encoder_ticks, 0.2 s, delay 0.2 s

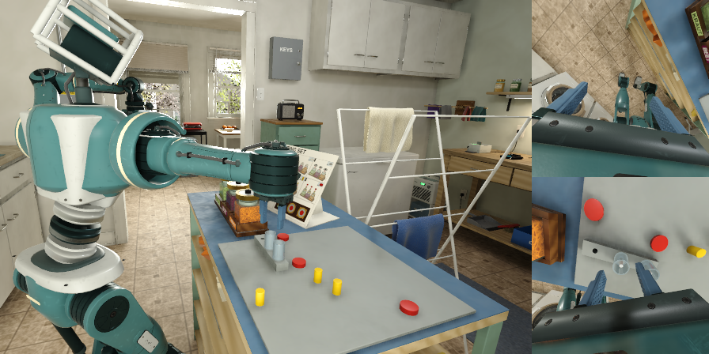R joints 85 96 -89 126 -91 86 -139, 307 -402 114, 0 1 -100, -17 -98 -1, 52. L joints 144 53 -121 120 -57 88 -122, 352 221 288, 0 0 -100, 0 -100 0, 110. Torso joints 424. Base. Camera -436 -784 469, 85 46 -25, 49 -87 3
3011,3135,1040,3484,1008,3032,462,52,3681,2650,671,3411,1397,3052,656,110,424,0,0,2048

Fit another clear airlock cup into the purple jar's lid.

2969,3136,1005,3484,965,2967,465,52,3681,2650,671,3411,1397,3052,656,110,424,0,0,2048
